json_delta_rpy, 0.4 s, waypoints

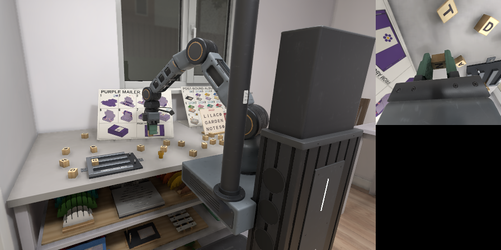R 512 197 815, 0 0 -100, -100 9 0, 28. Base. Camera -454 525 1119, 85 -47 -26, -48 -88 3

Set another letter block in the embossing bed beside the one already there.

{"arm": {"position": {"x": -93.0, "y": 122.2, "z": 10.3}, "rotation": {"roll": 0.0, "pitch": 0.3, "yaw": 2.2}, "grip": 0.25}}
